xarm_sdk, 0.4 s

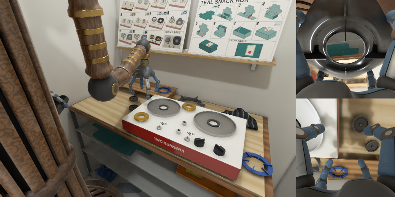R 504 -339 946, 0 -1 -100, 93 38 0, 140, tips 0 -85 179, 76 0 179, 0 75 179, -76 0 179. L 219 165 944, 14 -10 -98, -17 98 -12, 195, tips 0 126 167, 127 0 167, 0 -127 167, -127 0 167. Base. Camera -374 -473 1362, 88 11 -47, 12 -99 -1
right.set_servo_cartesian([503.7, -338.8, 945.8, -179.8, 0.3, 112.2])
right.set_gripper_position(610)
right.move_thumb(0.0, -84.9, 179.0)
right.move_index(76.2, -0.1, 178.9)
right.move_middle(0.2, 74.9, 178.8)
right.move_ring(-76.2, 0.0, 179.0)
left.set_servo_cartesian([219.5, 165.5, 944.4, -172.8, 7.0, -169.3])
left.set_gripper_position(850)
left.move_thumb(0.0, 126.4, 167.2)
left.move_index(126.6, 0.3, 167.4)
left.move_middle(0.0, -126.8, 167.5)
left.move_ring(-126.8, 0.2, 167.4)
base.move(0.0, 0.0, 0.0)

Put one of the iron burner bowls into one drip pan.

right.set_servo_cartesian([544.7, -292.1, 926.4, -180.2, -0.3, 110.7])
right.set_gripper_position(471)
right.move_thumb(0.0, -70.0, 179.0)
right.move_index(57.0, -0.1, 179.0)
right.move_middle(0.2, 55.7, 178.9)
right.move_ring(-56.9, 0.0, 179.0)
left.set_servo_cartesian([219.4, 165.6, 945.3, -172.7, 6.9, -169.3])
left.move_thumb(-6.0, 84.4, 178.2)
left.move_index(60.1, -0.6, 180.4)
left.move_middle(1.0, -60.8, 179.5)
left.move_ring(-64.8, -0.8, 179.4)
